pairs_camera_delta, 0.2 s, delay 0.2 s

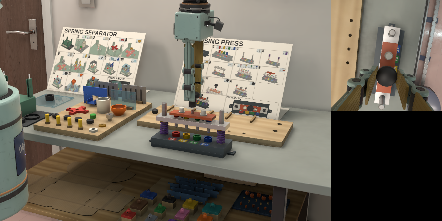R 83 -60 1489, 0 95 30, -41 27 -87, 41. Base. Camera 579, 0 -95 -30

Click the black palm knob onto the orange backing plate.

position x=+1 y=+7 z=+2 rotation rx=+0.1 ry=+0.0 rz=+0.0 grip=-8 | base forward=+0 left=+0 turn_left=+0.0
